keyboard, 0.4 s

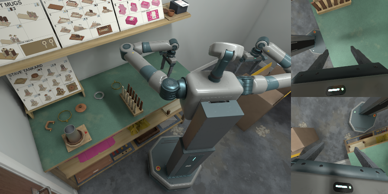R 830 872 993, 0 100 0, -99 0 -12, 128. L 220 958 1045, -9 99 -5, -43 0 90, 94. Base. Camera 1226, 4 78 62, 100 -6 0

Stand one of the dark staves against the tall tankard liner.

R> a1 r1 s1 L> a1 s1 B -77 75 3.2
